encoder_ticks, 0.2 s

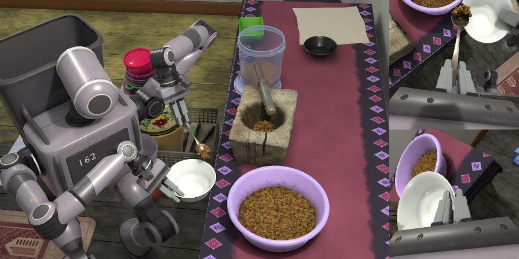R joints 99 6 -77 106 -123 82 101, 435 100 168, 63 40 -66, 15 -90 -40, 11. L joints 5 122 56 128 -47 92 57, 263 248 272, 43 -2 -90, -6 -100 0, 13. Torso joints 118. Camera 1407 -470 1492, -61 40 -68, 59 80 -5
3176,2118,1170,3255,654,2985,3196,11,2102,3437,2681,3509,1514,3092,2702,13,118

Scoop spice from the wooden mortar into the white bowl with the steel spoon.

3175,2120,1171,3257,652,2983,3199,0,2034,3434,2704,3496,1501,3058,2606,0,118
